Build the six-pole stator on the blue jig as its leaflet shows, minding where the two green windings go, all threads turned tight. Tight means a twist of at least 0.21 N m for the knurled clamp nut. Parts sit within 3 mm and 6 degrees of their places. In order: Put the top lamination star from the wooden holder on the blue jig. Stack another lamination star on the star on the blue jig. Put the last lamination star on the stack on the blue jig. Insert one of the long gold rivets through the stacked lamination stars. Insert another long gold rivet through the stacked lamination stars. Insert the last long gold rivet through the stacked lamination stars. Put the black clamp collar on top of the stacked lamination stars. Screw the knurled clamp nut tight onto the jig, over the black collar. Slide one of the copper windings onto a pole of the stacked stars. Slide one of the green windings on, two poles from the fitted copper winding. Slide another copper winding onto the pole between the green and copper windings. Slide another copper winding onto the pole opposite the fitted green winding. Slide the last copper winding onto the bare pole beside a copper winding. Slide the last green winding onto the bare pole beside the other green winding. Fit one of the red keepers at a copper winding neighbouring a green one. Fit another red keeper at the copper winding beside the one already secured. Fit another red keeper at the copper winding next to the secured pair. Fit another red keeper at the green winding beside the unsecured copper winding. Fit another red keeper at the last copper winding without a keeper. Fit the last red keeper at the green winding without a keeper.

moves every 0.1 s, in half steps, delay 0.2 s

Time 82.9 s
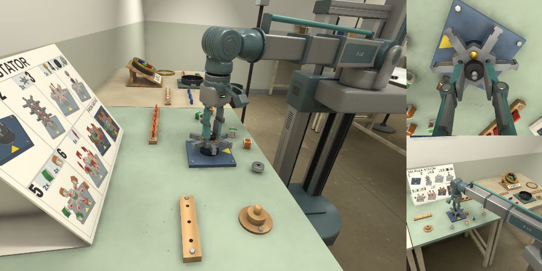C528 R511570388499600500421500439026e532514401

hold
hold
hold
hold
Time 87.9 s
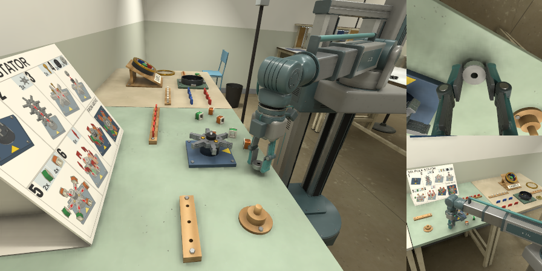C528 R543581371500600500562500422031e561524388

R425422539500406500500
R411438547500396500500
R403452551502392501500
R398470551502392501500
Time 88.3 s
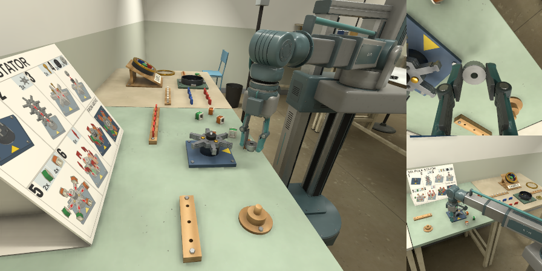C528 R535568376500600499587500451031e554512392

R403482551502396501500
R420498541500416500500
R445508530500438500500
R471510515500464500500
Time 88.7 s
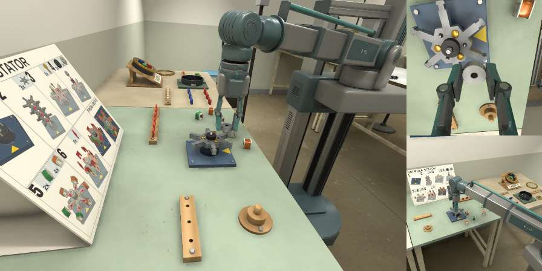C528 R518562384500600500599500512031e539507398

hold
R497500503
hold
hold
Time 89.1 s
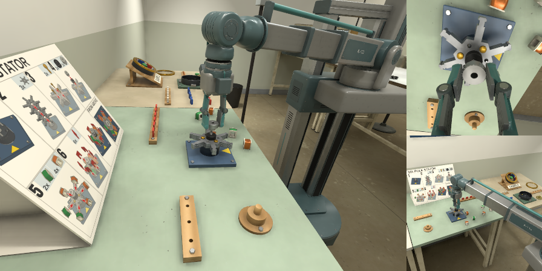C528 R511563388501600500592499539031e532508401

hold
R500502500
R500506500
R500510500
R500512500
